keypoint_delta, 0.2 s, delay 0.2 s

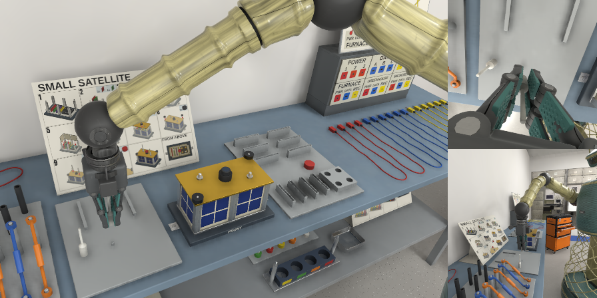R -198 607 584, -1 100 0, 93 1 38, 11. Camera 1518, 5 57 82, 100 -9 0

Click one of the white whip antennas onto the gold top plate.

R524422516510500504491500496
